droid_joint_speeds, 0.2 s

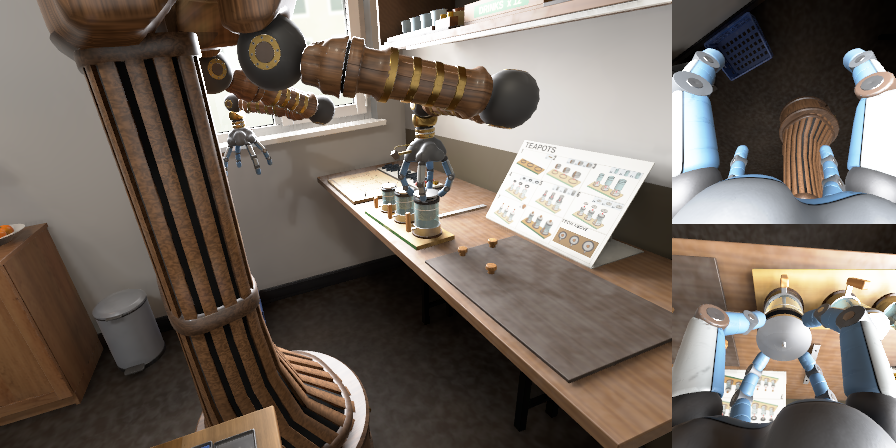R joints 36 74 -98 108 72 -88 39, 614 -79 167, 0 0 -100, 83 56 0, 76, tips 0 -48 178, 48 0 178, 0 48 178, -48 0 178. L joints 8 68 92 121 -69 -100 56, 267 687 209, 0 0 -100, 100 7 0, 195, tips 0 110 179, 110 0 179, 0 -110 179, -110 0 179. Torso joints 392. Base. Camera -200 -908 570, 45 80 -39, 84 -52 -12

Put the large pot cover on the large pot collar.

[0.00, -0.03, -0.03, -0.02, -0.03, 0.02, -0.01, 0.69, 0.000, 0.000, 0.000, 0.000, 0.000, 0.000, 0.000, 0.000, 0.000, 0.000, 0.000, 0.000, 0.00, 0.00, 0.00, 0.00, 0.00, 0.00, 0.00, 0.00, 0.000, 0.000, 0.000, 0.000, 0.000, 0.000, 0.000, 0.000, 0.000, 0.000, 0.000, 0.000, 0.000, 0.000, 0.000, 0.00]
